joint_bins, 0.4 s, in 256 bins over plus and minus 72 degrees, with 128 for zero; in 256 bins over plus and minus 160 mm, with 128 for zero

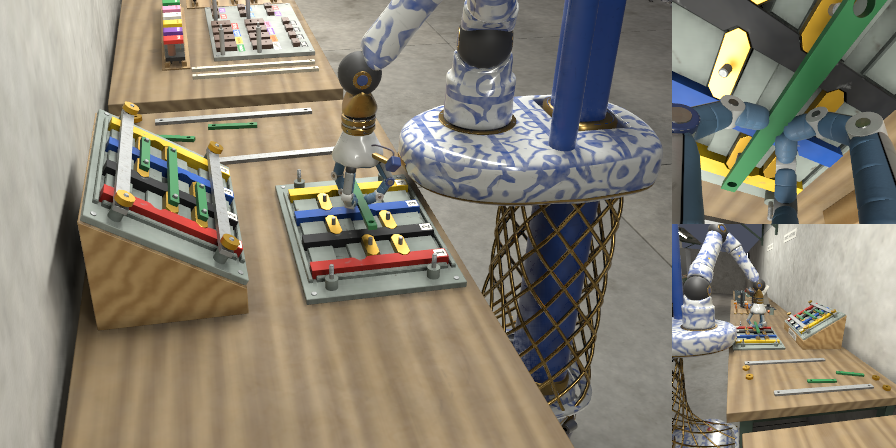R joints -76 34 -48 127 44 36 -5, 358 206 65, 1 0 -100, 100 2 1, 10, tips 0 -21 133, 4 6 132, -8 6 131. Torso joints 584. Base. Camera 627 1478 784, -15 -85 -51, -98 18 0

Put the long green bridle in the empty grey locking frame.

129 128 129 128 129 127 127 0 128 128 128 129 128 129 128 128 128 128 128 128 128
